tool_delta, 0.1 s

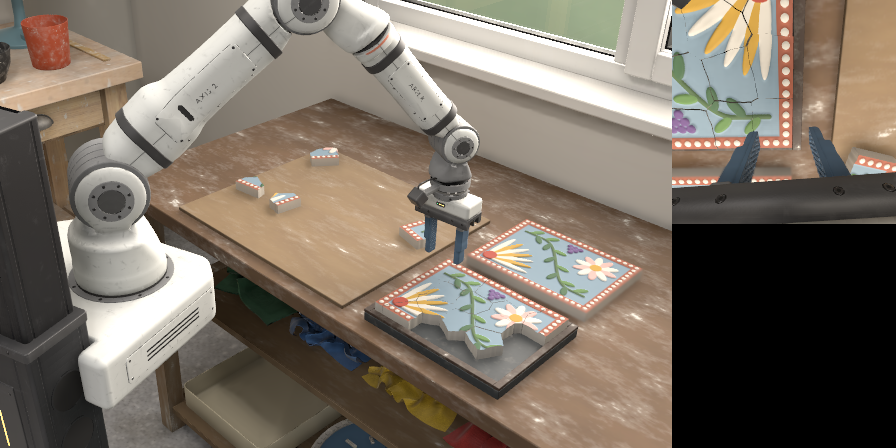R 203 801 1273, 0 100 0, -75 0 66, 52. Base. Camera 873, 0 51 86, 100 -1 0

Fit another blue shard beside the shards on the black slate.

R479547496500500466535 B500500500
